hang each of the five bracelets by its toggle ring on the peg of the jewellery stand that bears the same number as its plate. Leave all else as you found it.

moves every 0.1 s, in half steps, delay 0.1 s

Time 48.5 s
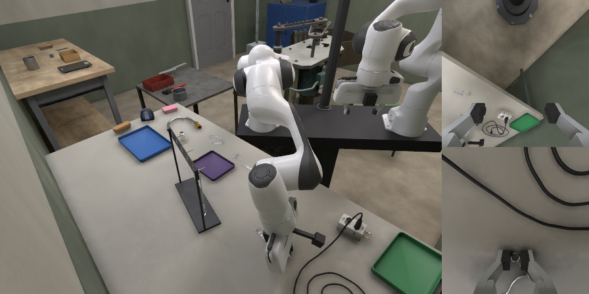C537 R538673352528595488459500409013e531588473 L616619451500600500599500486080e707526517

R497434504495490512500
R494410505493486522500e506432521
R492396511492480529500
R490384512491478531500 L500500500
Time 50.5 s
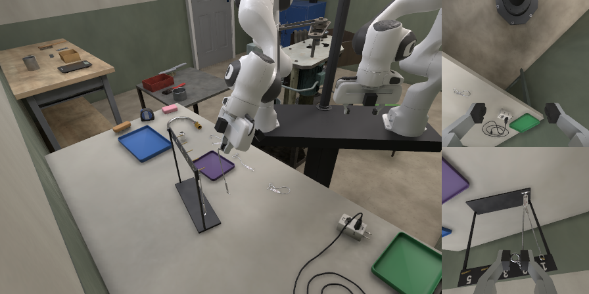C537 R490618410455585472534488407013e536528529 L616619451500600500599500486080e707526517

R431490558505488522500
R439494535506490520500
R450496516504494516500
R467498501504496512500
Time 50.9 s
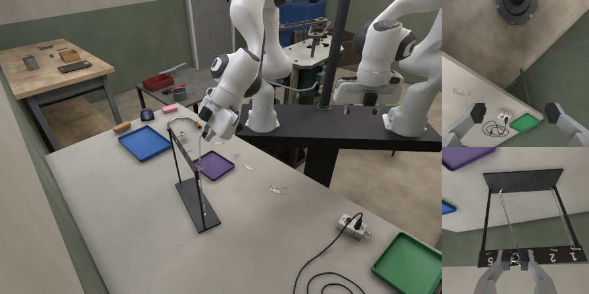C537 R476615420445578470544497410013e534527534 L616619451500600500599500486080e707526517

R477500494502498508500
R488500495500498504500
hold
hold
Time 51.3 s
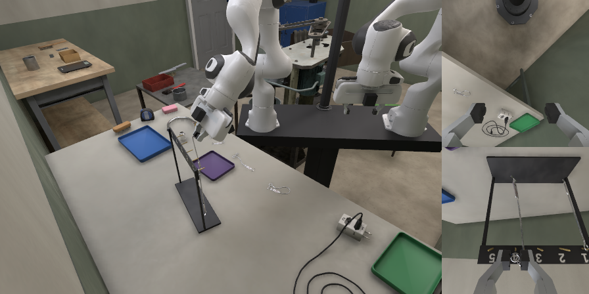C537 R472615420442575470546500411013e533527533 L616619451500600500599500486080e707526517

hold
R495502496
R487506493500502500500
R481510489
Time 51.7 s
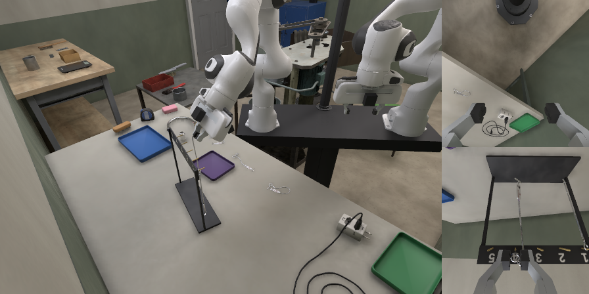C537 R471616419442575470546500411013e533528531 L616619451500600500599500486080e707526517

R478510489500502500500
R478508489
R478506489
R479504490
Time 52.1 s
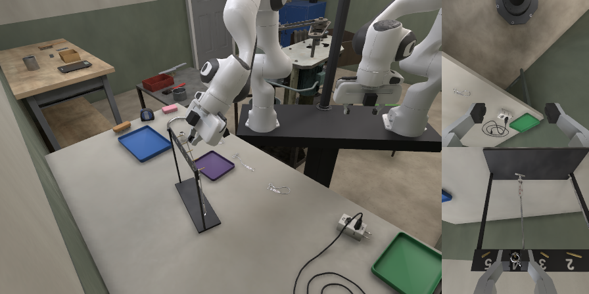C537 R467618417441576471545500410013e531529527 L616619451500600500599500486080e707526517

R482504491
R486504494
R491502496
hold
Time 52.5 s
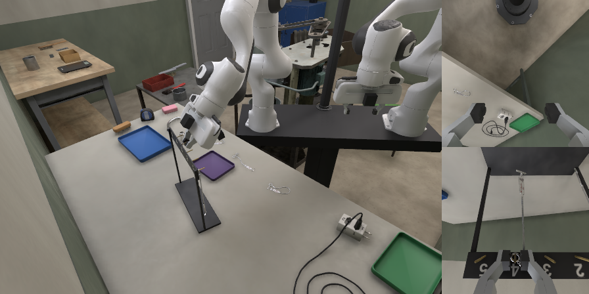C537 R463619415441576471545500410013e530530525 L616619451500600500599500486080e707526517

hold
hold
R500500500500500500515
hold
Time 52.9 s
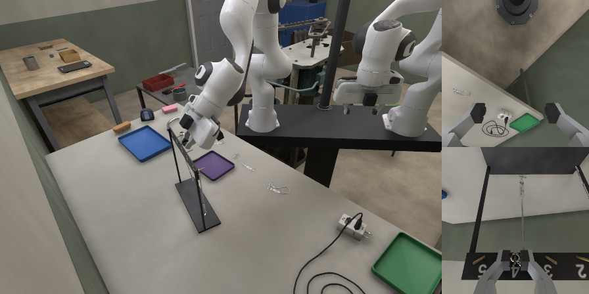C537 R463619415441575471545500410013e530530525 L616619451500600500599500486080e707526517

hold
hold
hold
hold
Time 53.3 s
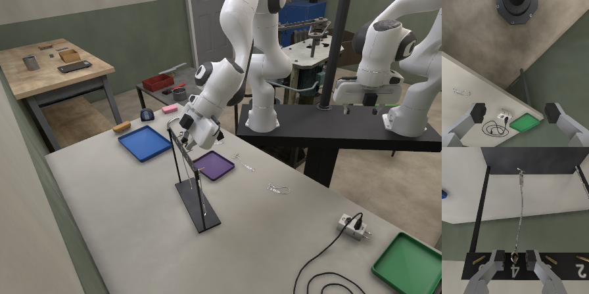C537 R463619415441575471545500410028e530530525 L616619451500600500599500486080e707526517

hold
hold
R504496503
R513492507
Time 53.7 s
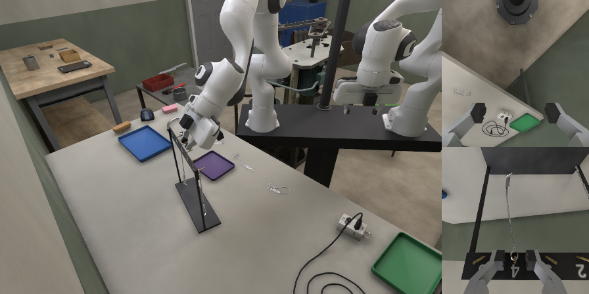C537 R463619415441575471545500410028e530530525 L616619451500600500599500486080e707526517

R526488511502500499500
R539488514505498497495
R551498517515492495500
R564512515525488492500
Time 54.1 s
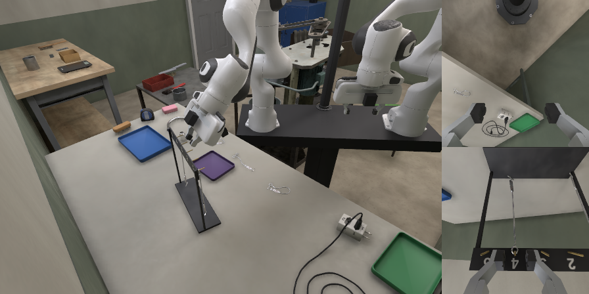C537 R469616418443577472546502411028e533528530 L616619451500600500599500486080e707526517

R571534511536482486500
R575552507545474479500
R577562506550470475496
R581564504548468471500
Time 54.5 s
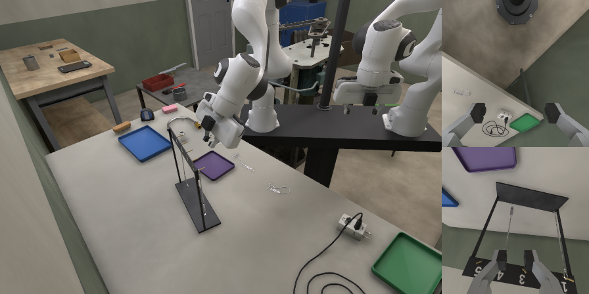C537 R485625420456589488562520424019e535529527 L616619451500600500599500486080e707526517

R581564504547468469500
R581564504546466467500
R581564506543466465500
R579562505537468463500
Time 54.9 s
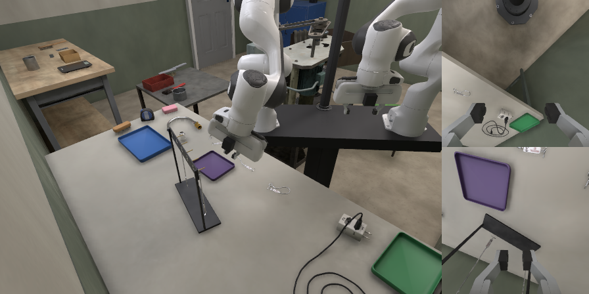C537 R503639421478597514584526452019e535533516 L616619451500600500599500486080e707526517

R576560504533470463500
R572560506528474468500
R570558505520482474500
R569556503514486479500e492530462
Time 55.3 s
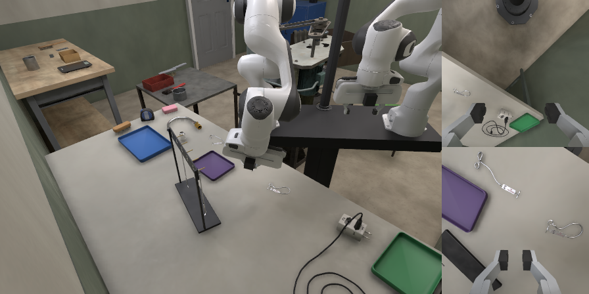C537 R518651422496595532596512475019e534539507 L616619451500600500599500486080e707526517

R562550502511490486500
R550542501508492489500
R534530501504496491500
R521518501502498495500
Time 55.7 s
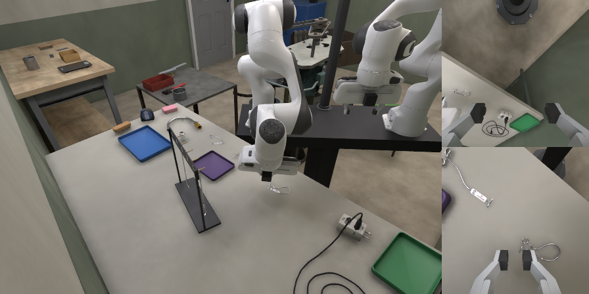C537 R533663423505591542599501486019e534545498 L616619451500600500599500486080e707526517

R509508500
hold
hold
hold
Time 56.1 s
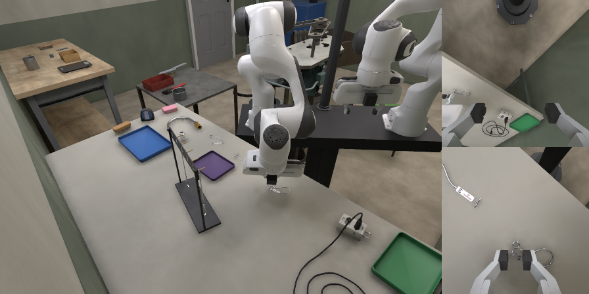C537 R535665423506591542599500486019e534546498 L616619451500600500599500486080e707526517

R500516504500494500500
R501534506500488500500
R504540507500490500500
R502528504
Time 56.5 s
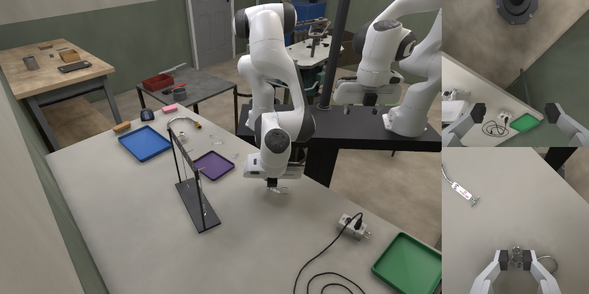C537 R535670424503591542600500492019e534548496 L616619451500600500599500486080e707526517

R501516502500498500500
R500510500
R500506500
R500504500
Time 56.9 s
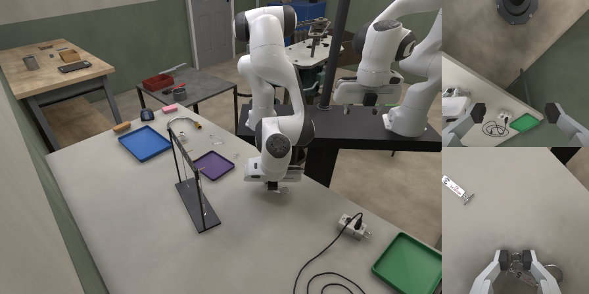C537 R535673424503591542600500493019e534549494 L616619451500600500599500486080e707526517

hold
hold
R500502500500500500495
hold
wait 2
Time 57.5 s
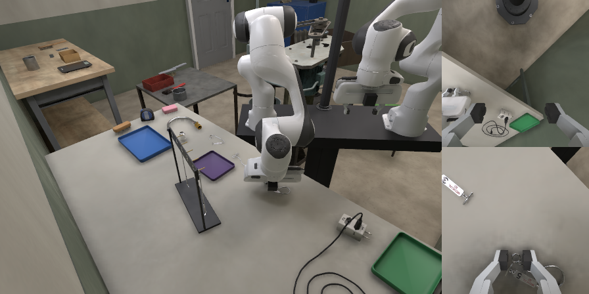C537 R535673424503591542600500493014e534549494 L616619451500600500599500486080e707526517

R500502500500500500496
hold
R500502500500500500496
R500502500500500500505
hold
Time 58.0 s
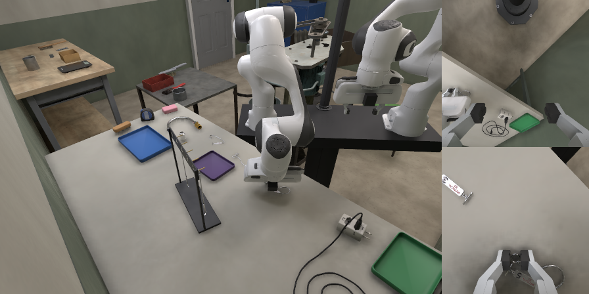C537 R535673424503591542600500493013e534549494 L616619451500600500599500486080e707526517

hold
R500492500
R500480500499502503500
R498456501493506508500
R496430500489512514500
R493402499482518522500
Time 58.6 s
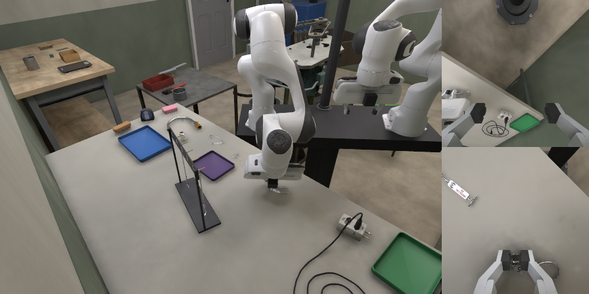C537 R535666424500592539599504489013e536543500 L616619451500600500599500486080e707526517

R491386500479524529500
R490378503475526531500
R483380502472526530500
R467394506472528528500
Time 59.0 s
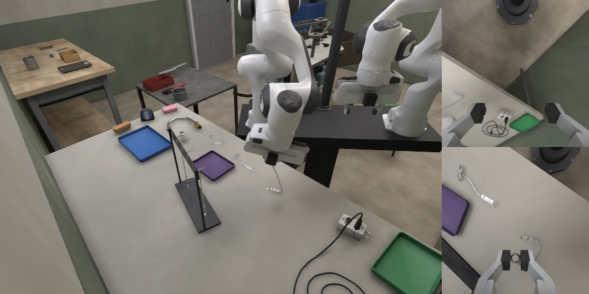C537 R533641425486596523593521468013e541531520 L616619451500600500599500486080e707526517

R448412508472528528500
R423440512471526526500
R404458515467526523500
R390472518466526522500
